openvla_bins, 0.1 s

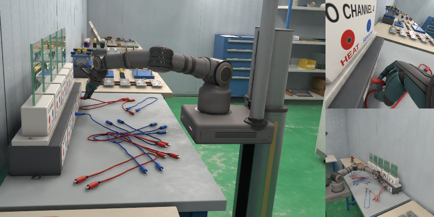R -354 -38 1644, -51 86 3, 3 -2 100, 0, tips 9 29 89, 16 47 91, 5 38 53. Base. Camera 439, 5 -96 -26

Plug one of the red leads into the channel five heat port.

127 128 129 148 128 131 0 128 128 128 128 128 128 128 128 128 128 128 128
